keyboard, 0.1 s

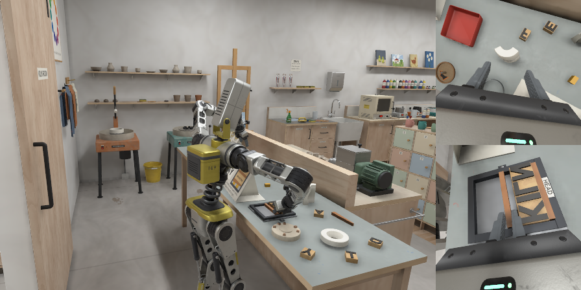R 334 713 1494, -25 68 69, 94 0 34, 14. L 205 490 2162, 29 86 43, 49 25 -84, 70. Base. Camera 745, 1 23 97, 100 -2 0

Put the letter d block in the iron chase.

R> r1 z12
